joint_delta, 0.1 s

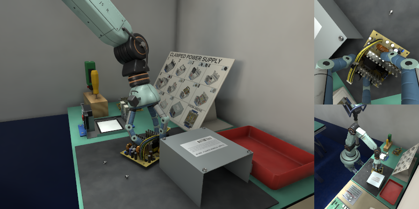R joints -6 11 113 -31 42 -86, 455 -35 60, 14 -31 -94, -39 85 -34, 62, tips 0 -34 146, 36 21 146, -36 20 146. Torso joints 93. Base. Camera 247 -522 330, 39 87 -31, 91 -41 1

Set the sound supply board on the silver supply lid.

R508507495521497476485t500512496i479490494m522491494 B500500500
